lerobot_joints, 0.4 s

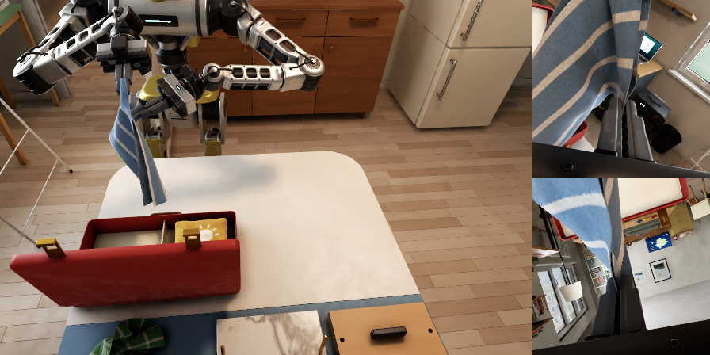R joints 75 14 -63 119 15 -101 -110, 499 9 438, 93 15 -34, -12 99 9, 2. L joints 57 53 -71 133 17 -28 69, 435 16 335, 61 -77 -18, -74 -63 24, 2. Torso joints 473. Base. Camera 1200 312 841, -73 2 -68, 0 100 3
{"right_j1.pos": 74.9, "right_j2.pos": 14.1, "right_j3.pos": -62.9, "right_j4.pos": 119.1, "right_j5.pos": 15.0, "right_j6.pos": -100.7, "right_j7.pos": -109.9, "right_grip.pos": 2, "left_j1.pos": 57.1, "left_j2.pos": 53.3, "left_j3.pos": -71.3, "left_j4.pos": 132.5, "left_j5.pos": 16.6, "left_j6.pos": -28.4, "left_j7.pos": 68.8, "left_grip.pos": 2, "t1.pos": 472.6, "forward.pos": 0.0, "left.pos": 0.0, "turn_left.pos": 0.0}

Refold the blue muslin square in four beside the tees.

{"right_j1.pos": 73.3, "right_j2.pos": 13.1, "right_j3.pos": -58.4, "right_j4.pos": 118.3, "right_j5.pos": 16.7, "right_j6.pos": -105.8, "right_j7.pos": -104.0, "right_grip.pos": 0, "left_j1.pos": 70.4, "left_j2.pos": 54.5, "left_j3.pos": -79.5, "left_j4.pos": 132.4, "left_j5.pos": 29.7, "left_j6.pos": -31.3, "left_j7.pos": 58.3, "left_grip.pos": 4, "t1.pos": 472.6, "forward.pos": 0.0, "left.pos": -0.1, "turn_left.pos": 0.0}
